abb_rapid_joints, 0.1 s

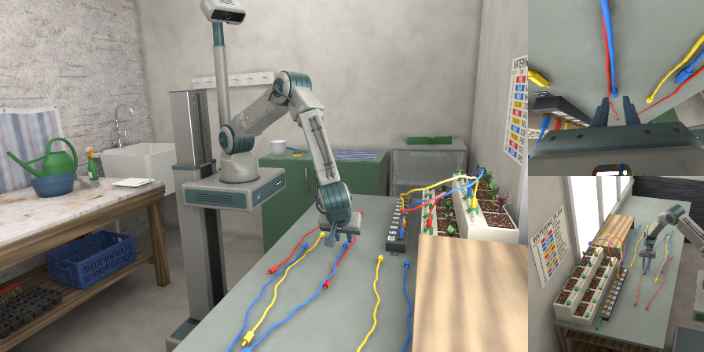R joints 29 58 -10 89 41 69 24, 511 -187 39, -3 65 -76, -100 -4 1, 24. Torso joints 520. Base. Camera 718 -1151 472, -42 88 -23, 91 42 -6
MoveAbsJ [29.2,58.2,-9.8,89.0,41.5,69.1,23.7], vmax, fine, tool0;
g_MoveTo 24.4;
Set_torso [519.9];
Set_base [0.0,0.0,0.0];

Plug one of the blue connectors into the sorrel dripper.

MoveAbsJ [28.6,58.5,-9.2,90.6,42.2,67.2,23.1], vmax, fine, tool0;
